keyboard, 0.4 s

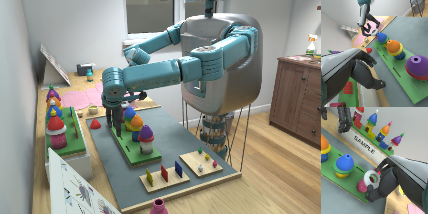R -172 404 1039, 4 99 -11, -92 0 -40, 31, tips 15 15 110, 16 78 111, 6 45 63. L -162 395 785, 0 100 0, 40 0 -92, 60, tips 16 -9 125, 21 -84 126, 4 -84 126. Base. Camera 520, 0 37 93, 100 1 0

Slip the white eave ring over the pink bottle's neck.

R> f1 k1 x15
